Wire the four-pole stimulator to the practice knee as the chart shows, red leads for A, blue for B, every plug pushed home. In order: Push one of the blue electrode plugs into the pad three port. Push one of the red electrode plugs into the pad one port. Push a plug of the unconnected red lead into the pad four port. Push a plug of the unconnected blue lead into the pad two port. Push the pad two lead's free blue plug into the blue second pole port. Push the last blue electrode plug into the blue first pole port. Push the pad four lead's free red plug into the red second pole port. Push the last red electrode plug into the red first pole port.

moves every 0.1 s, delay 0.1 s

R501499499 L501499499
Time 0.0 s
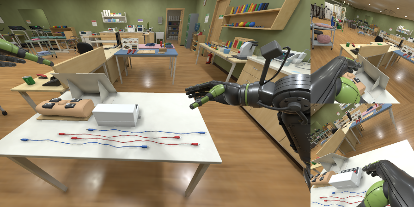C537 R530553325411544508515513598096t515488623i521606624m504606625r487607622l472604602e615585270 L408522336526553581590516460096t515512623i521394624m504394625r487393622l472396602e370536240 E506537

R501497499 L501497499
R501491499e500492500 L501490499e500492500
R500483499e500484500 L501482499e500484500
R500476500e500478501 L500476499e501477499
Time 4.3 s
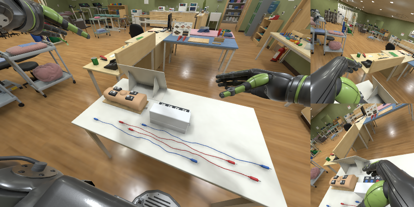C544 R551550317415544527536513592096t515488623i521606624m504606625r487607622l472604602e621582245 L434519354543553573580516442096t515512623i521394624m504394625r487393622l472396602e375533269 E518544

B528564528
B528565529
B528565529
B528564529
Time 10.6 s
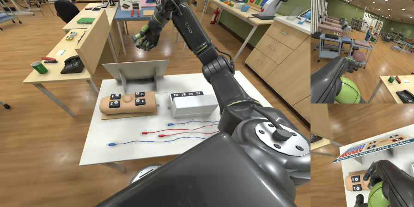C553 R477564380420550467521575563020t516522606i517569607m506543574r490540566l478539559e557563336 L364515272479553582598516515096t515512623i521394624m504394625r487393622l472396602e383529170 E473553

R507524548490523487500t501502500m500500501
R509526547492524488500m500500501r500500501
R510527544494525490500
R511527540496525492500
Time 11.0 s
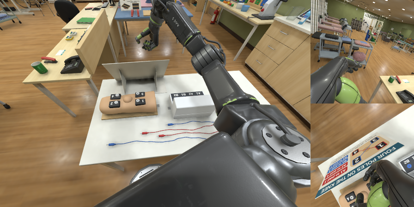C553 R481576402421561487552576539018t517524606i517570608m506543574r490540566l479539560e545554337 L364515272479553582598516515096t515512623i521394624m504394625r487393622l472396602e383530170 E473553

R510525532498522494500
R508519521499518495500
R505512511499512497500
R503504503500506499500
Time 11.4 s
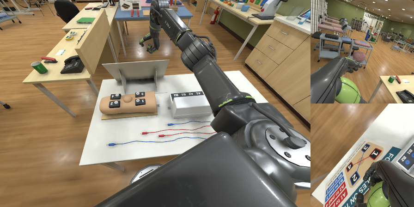C553 R484585412425566505565573521018t517524606i517570608m506543574r490540566l479539560e536551336 L364515272479553582598516515096t515512623i521394624m504394625r487393622l472396602e383530170 E473553

R502501500
hold
hold
R513496497499501501500
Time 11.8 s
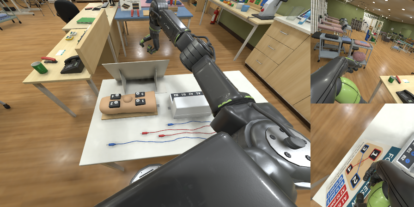C553 R484585413425566506566573521018t517524606i517570608m506543574r490540566l479539560e536551336 L364515272479553582598516515096t515512623i521394624m504394625r487393622l472396602e383530170 E473553

R528493494496503502500
R546493489494504502500
R556495484493505503500e549518498
R561498479492507503500e551519496
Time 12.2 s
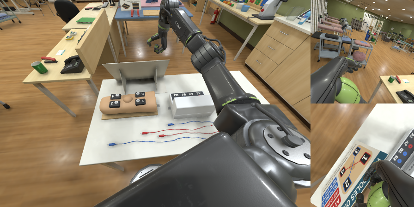C553 R501583408424564507565576511018t517524606i517570608m506543574r490540566l479539560e553557337 L364515272479553582598516515096t515512623i521394624m504394625r487393622l472396602e383530170 E473553

R559501475491507502500e549518491
R555505470491507501500e554513485
R551508466491508502500e560506479
R546513462490510503500e558505475
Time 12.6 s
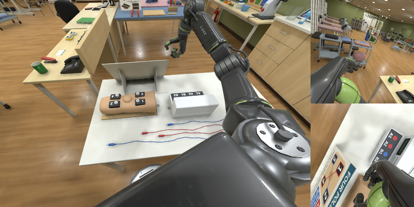C553 R522585398423563508563577496018t517524606i517570608m506543574r490540566l479539560e570562333 L364515272479553582598516515096t515512623i521394624m504394625r487393622l472396602e383530170 E473553

R542516458489511503500
R535519456488512504500
R528519455488514506500
R518519454487517508500
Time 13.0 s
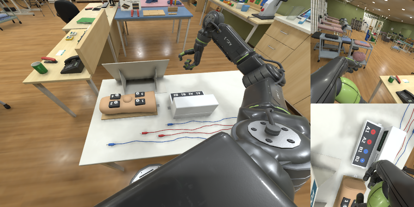C553 R538592380422561512556578473018t517524606i517570608m506543574r490540566l479539560e594564320 L364515272479553582598516515096t515512623i521394624m504394625r487393622l472396602e382529170 E473553

R510519455485519510500
R502517459485521511500
R496514464485522512500
R490513470485523513500
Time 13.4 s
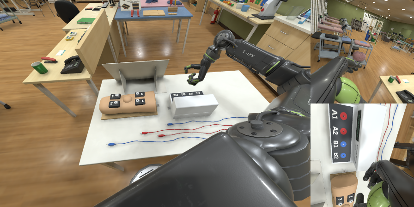C553 R541600362419553525532576444018t517524606i517570608m506543574r490540566l479539560e611558304 L364515272479553582598516515096t515512623i521394624m504394625r487393622l472396602e382529171 E473553

R486511477486525514500
R483510484486526514500
R482510489486526514500
R481510494487527514500
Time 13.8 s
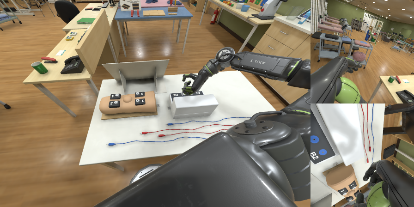C553 R535605354422544545493565424018t517524606i517570608m506543574r490540566l479539560e617547295 L364515272479553582598516515096t515512623i521394624m504394625r487393622l472396602e382529171 E473553

R481509498488528514500
R481510502488528514500
R482511505488528514500
R482513506489528514500
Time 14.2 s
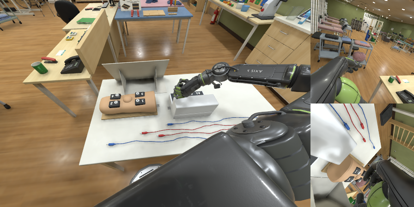C553 R526610354440540569445542428018t517524606i517570608m506543574r490540566l479539560e617546294 L364515272479553582598516515096t515512623i521394624m504394625r487393622l472396602e382529171 E473553

R483513508489529514500
R484514508490529514500
R484516507490529514500
R485517506490529514500
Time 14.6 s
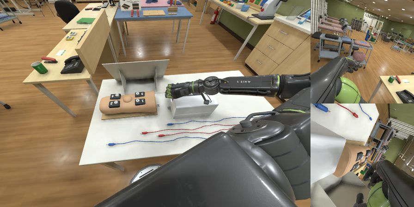C553 R520616358464542583413517454018t517524606i517570608m506543574r490540566l479539560e615554298 L364515272479553582598516515096t515512623i521394624m504394625r487393622l472396602e382529171 E473553

R486517505490529514500
R488517502491529514500
R489517499491529515500
R491517496491529515500
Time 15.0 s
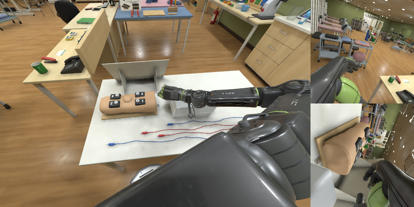C553 R515623359491550586400493494018t517524606i517570608m506543574r490540566l479539560e611569301 L364515272479553582598516515096t515512623i521394624m504394625r487393622l472396602e383529171 E473553

R493517493491529514500
R496516489490529513500
R499515486489530513500
R502515483489530512500
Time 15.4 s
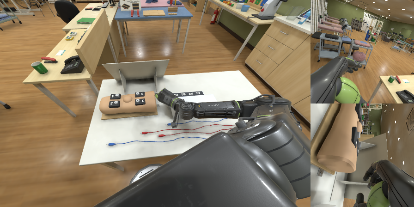C553 R514630356513561578409477534018t517524606i517570608m506543574r490540566l479539560e605583302 L364515272479553582598516515096t515512623i521394624m504394625r487393622l472396602e383529171 E473553

R504516480488530511500
R507516477487530510500e476534492
R509516475486529509500
R510516471484529508500
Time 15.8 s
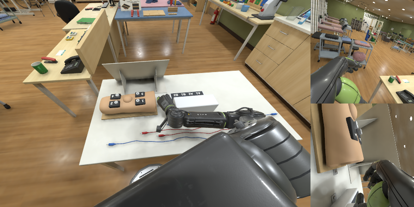C553 R517637347531578555438473574018t517524606i517570608m506543574r490540566l479539560e595600298 L364515272479553582598516515096t515512623i521394624m504394625r487393622l472396602e383529171 E473553

R510516468483528508500
R510515467484525506500
R510514469485522505500
R507511474487518504500
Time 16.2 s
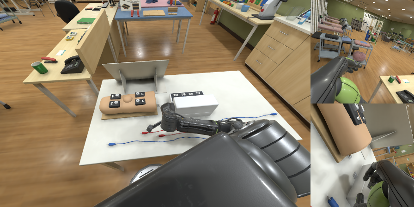C553 R523645330536592516478491597018t517524606i517570608m506543574r490540566l479539560e586613290 L364515272479553582598516515096t515512623i521394624m504394625r487393622l472396602e383529171 E473553

R505507481491512502500
R503503491495506501500
R501501498498502500500
hold
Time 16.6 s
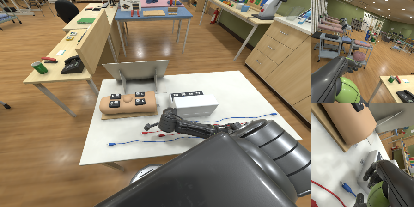C553 R524647325535593504490500599018t517524606i517570608m506543574r490540566l479539560e584616287 L364515272479553582598516515096t515512623i521394624m504394625r487393622l472396602e383529171 E473553

R501499500
R501499500
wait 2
R502510501
R504521503
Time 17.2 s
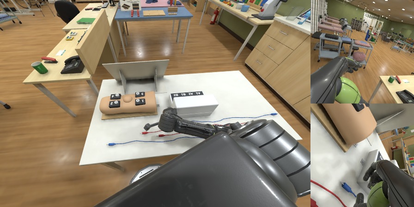C553 R524647325536593504489500599018t517524606i517570608m506543574r490540566l479539560e583616288 L364515272479553582598516515096t515512623i521394624m504394625r487393622l472396602e383529171 E473553

R506528504500501500500e507498495
R506529504e506498496
R508523503
R509516501
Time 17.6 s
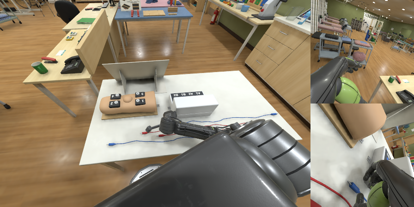C553 R525660326536593503490500599018t517524606i517570608m506543574r490540566l479539560e586615285 L364515272479553582598516515096t515512623i521394624m504394625r487393622l472396602e383529171 E473553

R505511500
R501508500
R499505500
hold
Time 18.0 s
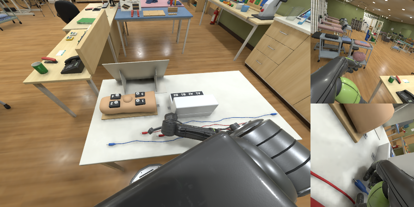C553 R527663327536593504490499600018t517524606i517569607m506543574r490540566l479539560e587615284 L364515272479553582598516515096t515512623i521394624m504394625r487393622l472396602e383529171 E473553

hold
R499502500t501505501i500496502
R498499500t501505500
hold
Ri500495500
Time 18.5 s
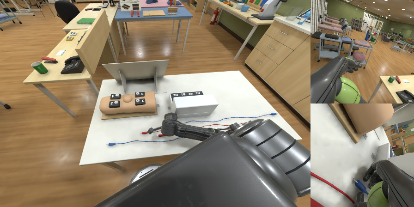C553 R526663327535593504490499600012t517528606i517567608m506543574r490540566l479539560e587615284 L364515272479553582598516515096t515512623i521394624m504394625r487393622l472396602e383529171 E473553

Rt500501500i501495500
Rt500502500i501495500
Rt500503500i501495500
Rt500503500i500495500
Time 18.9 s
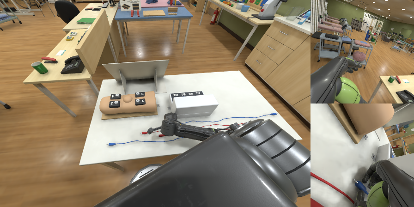C553 R526663327536593504490499599008t517530606i518562607m506543574r490540566l479539560e587615284 L364515272479553582598516515096t515512623i521394624m504394625r487393622l472396602e383529171 E473553

Rt500503500i500496500
Rt500503500i500496501
Rt500501499i500498499
Rt501505497i501494497m500500498r500500498l500500498
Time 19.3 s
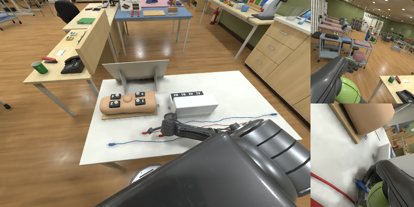C553 R526663327536593504490500599003t517533607i518558608m506543574r490540566l479539560e587615284 L364515272479553582598516515096t515512623i521394624m504394625r487393622l472396602e383529171 E473553

Rt502510494i502491494m500500497r500500497
Rt501511494i502490494m500500497l501500497
Rt501511495i502488494m500500497r500500497l501501497
Rm500500497r500500497
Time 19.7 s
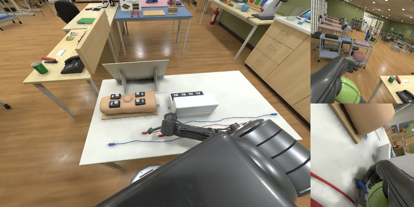C553 R526663327536593504490500599002t518534605i518558607m506543571r490540563l479539557e587615284 L364515272479553582598516515096t515512623i521394624m504394625r487393622l472396602e383529171 E473553

R500499499m500500497r500500497l500500498
R501496499m500500497r500500497l500500498
R499492500t500509495i502490494m500500497l500500498
R487493499t500506497i501494496m500500497r500501497l500501498
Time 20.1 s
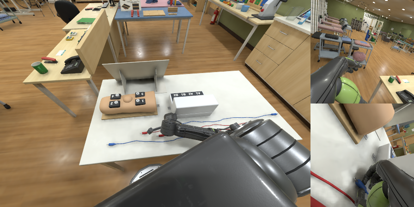C553 R526663326536593504490500599002t518534606i518557608m506543567r490540560l479539555e587615284 L364515272479553582598516515096t515512623i521394624m504394625r487393622l472396602e383529171 E473553

R472496497t500504498i501495497m500500497l500501498
R467498497m500501498l500501498
R468498497r500501498
R481502498m500501499l500501499
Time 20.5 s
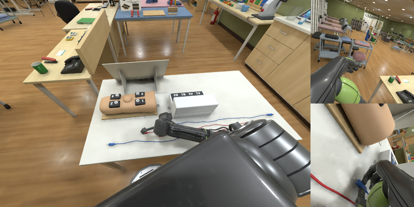C553 R515661325536593504490500600002t518534606i518557608m506544564r490541557l478541552e574621285 L364515272479553582598516515096t515512623i521394624m504394625r487393622l472396602e383529171 E473553

R494506499
R501506500i501494497m500501499r499502499
R502504500
hold
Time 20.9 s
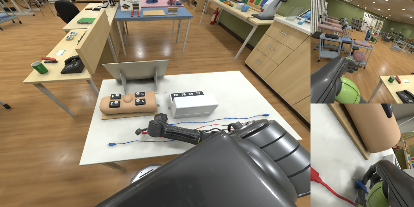C553 R512663325536593504490500600003t518534606i518557608m506545563r490543556l478542551e572622285 L364515272479553582598516515096t515512623i521394624m504394625r487393622l472396602e383529171 E473553

hold
hold
R501500500
hold
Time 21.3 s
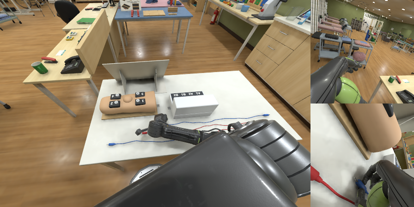C553 R512663325536593504490500600003t518534606i518557608m506545562r490543556l478542551e572622285 L364516272479553582598516515096t515512623i521394624m504394625r487393622l472396602e383529171 E473553

hold
hold
R502500500
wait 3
Rt500502499i501497498
Rt499500500i500499500
Rt500498500i500502500
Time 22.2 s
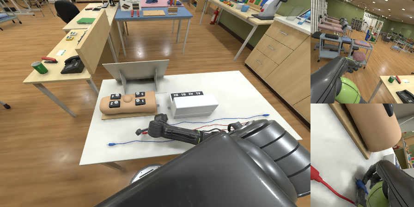C553 R512663325536593504490500600003t518534606i519558608m506545562r490543556l478542551e573622285 L364516272479553582598516515096t515512623i521394624m504394625r487393622l472396602e383529171 E473553

Rt500495500i499504500
Rt499490500i498512500m500499503r500499502l500499501
Rt499489501i498514500m500499506r501496503l501497503
Rt499495500i498513500r500499505l500499504
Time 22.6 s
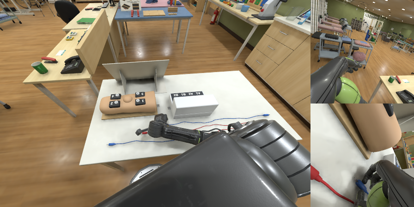C553 R512663325536593504490500600011t518528606i518562607m506545563r490543556l478541551e573622285 L364516272479553582598516515096t515512623i521394624m504394625r487393622l472396602e383529171 E473553

Ri499508500m500500506r500499504l501499503
Rm500500506r500501505l500501504
Ri500501500m500499505r500499505l501499504
R501500500500500504500i500499500l501499504e506497502
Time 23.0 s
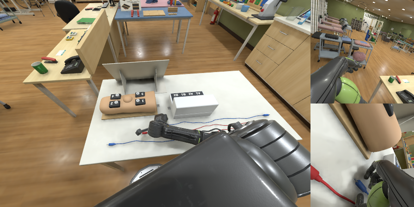C553 R512663325536593504490500600022t517523606i516575607m506544571r490541562l478540556e573622285 L364516272479553582598516515096t515512623i521394624m504394625r487393622l472396602e383529171 E473553

R502499500499500511500i500498500m500500501r500500502
R503499500498500516500i500497500r500500501l500500501
R502499500498500518500i500497500
R502499501498500518500i500497500
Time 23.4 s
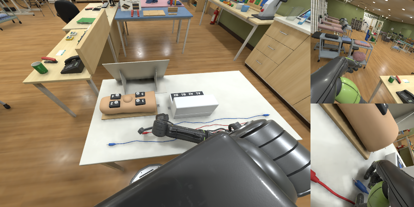C553 R512663325519598502490500599020t517523606i517573607m506544574r490540566l479539559e581619282 L364515272479553582598516515096t515512623i521394624m504394625r487393622l472396602e383529171 E473553

R502500501499501518500
R502500501499501518500
R501500500498500518500
R502500500498500517500e524484494
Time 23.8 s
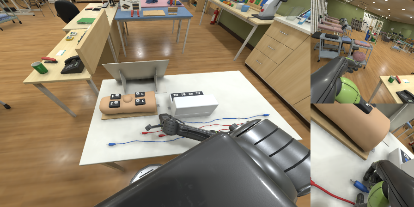C553 R511663325496600500490500600019t517523606i517571607m506544574r490540566l479539559e589615279 L364515272479553582598516515096t515512623i521394624m504394625r487393622l472396602e383529171 E473553

R502500500499500517500
R501500501499500518500
R501501501498501518500
R502502501498501518500
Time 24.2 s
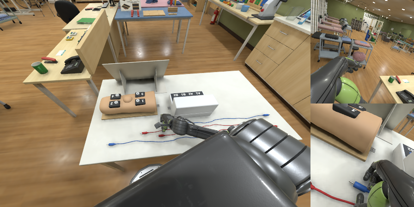C553 R510663325471596497490500599019t517523606i517571607m506544574r490540566l479539559e599609276 L364515272479553582598516515096t515512623i521394624m504394625r487393622l472396602e382529171 E473553

R502503501499500518500
R501504500499500514500
Re503498497
Rt500503500i501497500m500500499r500500499l500500499
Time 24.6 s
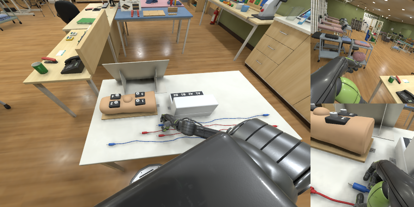C553 R509664325448585495490500599019t517523606i517570607m506544574r490540566l479539559e604605272 L364515272479553582598516515096t515512623i521394624m504394625r487393622l472396602e382529171 E473553

R500503500t500506499i501493498m500500497r500500497l501500497
Rt500508499i501492498
Rm500500497r500500497l501501497
Rt499496502i499506502m500500502r500500503l500500502
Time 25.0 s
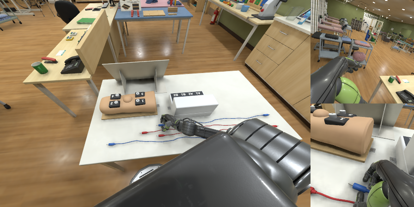C553 R509664325447585494490500599010t518529605i518564605m506544571r490540563l479539557e604604272 L364515272479553582598516515096t515512623i521394624m504394625r487393622l472396602e383529171 E473553

Rt499493502m500500502r500500503l500500502
Rt498491502i499506502m500500503r500500503
Ri499503501m500500502r500500503l500500501
Rt498494501l500500501
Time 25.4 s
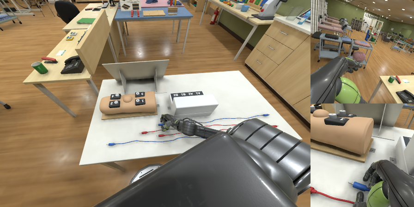C553 R509663325447585495490500600017t518524606i517569607m506544573r490540566l479539558e604604272 L364515272479553582598516515096t515512623i521394624m504394625r487393622l472396602e382529171 E473553

Rt498496501i500502501
hold
Rr499501500
Rt497498500i499502501
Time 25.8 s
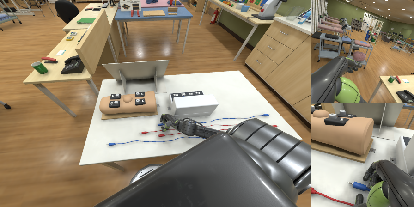C553 R509663325447585495490500600020t518522606i517570607m506544574r490540568l479539559e604604272 L364515272479553582598516515096t515512623i521394624m504394625r487393622l472396602e383529171 E473553

Rt497499500
R498501499r500500499
R497500499t498500500
hold
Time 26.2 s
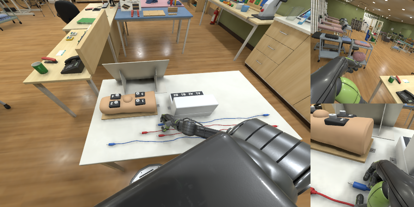C553 R509663325447585495490500600021t516522606i517571607m506544574r489540567l479539559e604604272 L364515272479553582598516515096t515512623i521394624m504394625r487393622l472396602e383529171 E473553

Rt500501500
Rt500501501
Ri500500501
Rt501501501
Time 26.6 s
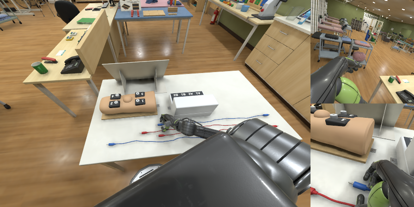C553 R508663325447585495490500600020t515522606i517571608m506544574r490540567l479539559e604605272 L364515272479553582598516515096t515512623i521394624m504394625r487393622l472396602e382529171 E473553

hold
Ri500499500
Rt501501500
hold
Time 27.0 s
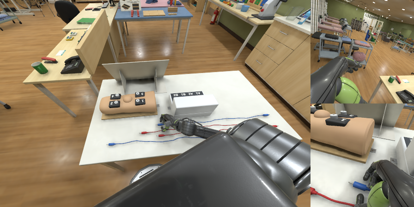C553 R508663325447585495490500600020t516523607i517571608m506544574r490540567l479539559e604605272 L364515272479553582598516515096t515512623i521394624m504394625r487393622l472396602e382529171 E473553

Rt501501500
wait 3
Ri500499500
hold
hold
R500499500t499496500i499503500
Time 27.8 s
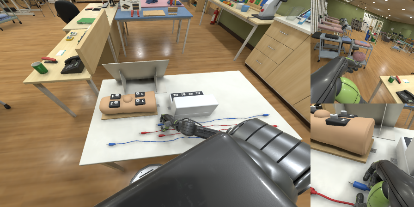C553 R508663325447585495490500600018t517524607i517570608m506544574r490540567l479539559e604605272 L364515272479553582598516515096t515512623i521394624m504394625r487393622l472396602e382529171 E473553

R500498500i499504500
Rt499496500
Rt500499500
hold
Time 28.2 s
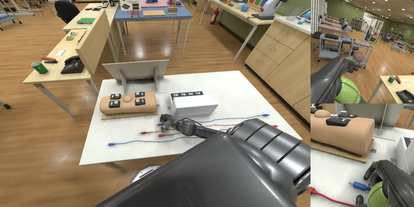C553 R508663324447585495490500600024t516520607i516573608m506544574r490540567l479539559e604605272 L364515272479553582598516515096t515512623i521394624m504394625r487393622l472396602e383529171 E473553

hold
hold
R500499501
hold
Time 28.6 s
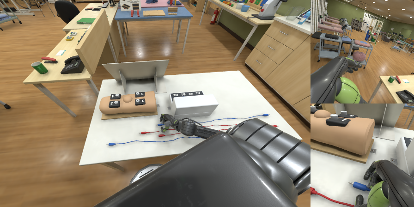C553 R508663325447585495490500600024t517520607i516574608m506544574r490540567l479539559e604605272 L364515272479553582598516515096t515512623i521394624m504394625r487393622l472396602e382529171 E473553

R500499500
R500499500
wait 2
R500501500t501505500i501495500
R500502500
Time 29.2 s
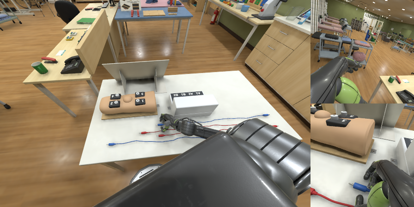C553 R508663325447585495490500600024t517520607i516574608m506544574r490540567l479539559e604605272 L364515272479553582598516515096t515512623i521394624m504394625r487393622l472396602e383529171 E473553

Ri501495500
Rt500502500i501495500
Rt500502500i501495500
Rt500502500i500495500
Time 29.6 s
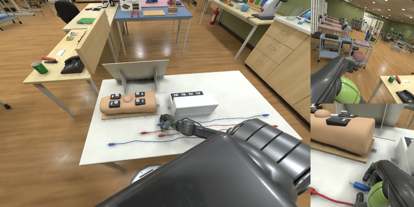C553 R508663325447585495490500600015t517525607i518566608m506544574r490540567l479539559e604605272 L364515272479553582598516515096t515512623i521394624m504394625r487393622l472396602e382529171 E473553

Rt500503500i500495500
Rt500503500i500495500
Rt500504500i501495500
Rt500504500i501495500
